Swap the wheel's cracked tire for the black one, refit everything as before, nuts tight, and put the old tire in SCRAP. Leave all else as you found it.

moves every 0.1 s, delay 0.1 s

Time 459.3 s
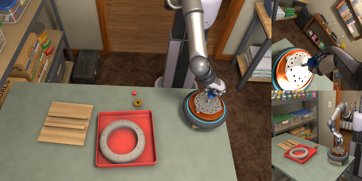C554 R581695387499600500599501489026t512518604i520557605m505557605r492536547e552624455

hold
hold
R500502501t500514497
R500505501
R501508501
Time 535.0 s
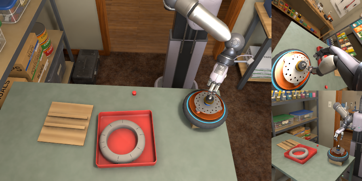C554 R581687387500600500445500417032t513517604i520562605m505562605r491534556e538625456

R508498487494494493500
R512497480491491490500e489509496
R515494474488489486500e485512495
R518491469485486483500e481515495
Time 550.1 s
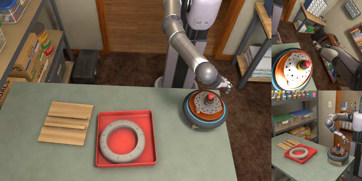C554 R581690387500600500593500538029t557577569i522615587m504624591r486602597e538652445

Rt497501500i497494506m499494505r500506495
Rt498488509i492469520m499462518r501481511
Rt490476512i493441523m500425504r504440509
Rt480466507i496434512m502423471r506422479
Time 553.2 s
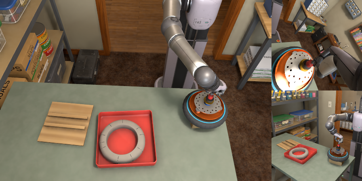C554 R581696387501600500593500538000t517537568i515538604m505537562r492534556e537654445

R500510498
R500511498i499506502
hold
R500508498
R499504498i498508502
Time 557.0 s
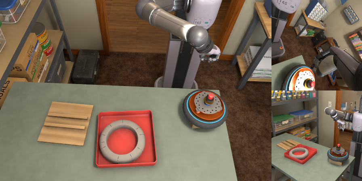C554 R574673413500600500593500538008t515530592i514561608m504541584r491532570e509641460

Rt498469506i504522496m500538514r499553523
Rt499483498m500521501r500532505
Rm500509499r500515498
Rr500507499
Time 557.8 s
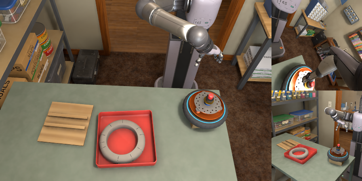C554 R574673413500600500593500538080t512490603i518589604m503590605r490590603e509641460

hold
hold
hold
hold
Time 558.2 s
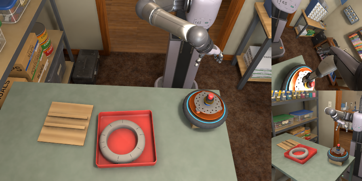C554 R574673413500600500593500538080t512489603i518589604m503590605r490591603e509641460

done
